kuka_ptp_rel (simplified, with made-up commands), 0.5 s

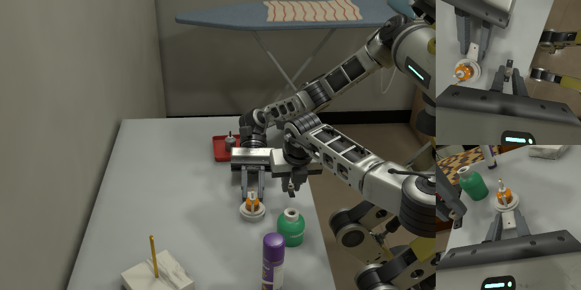R joints 40 19 -47 85 -97 54 -48, 499 56 19, 16 87 -47, 98 -18 0, 27. L joints 83 43 -87 109 93 -72 153, 413 85 61, -1 -33 -94, -100 3 0, 17. Torso joints 228. Base. Camera 662 963 769, -8 -83 -55, -99 11 -3

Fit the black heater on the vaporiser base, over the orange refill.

R: PTP_REL {A1 0.10, A2 0.03, A3 0.01, A4 0.13, A5 -0.04, A6 0.07, A7 0.21}
R: GRIP(17.9)
L: PTP_REL {A1 4.11, A2 -6.44, A3 2.05, A4 -21.20, A5 8.39, A6 -7.85, A7 -21.47}
L: GRIP(13.8)
SET_torso({t1 -1.2})
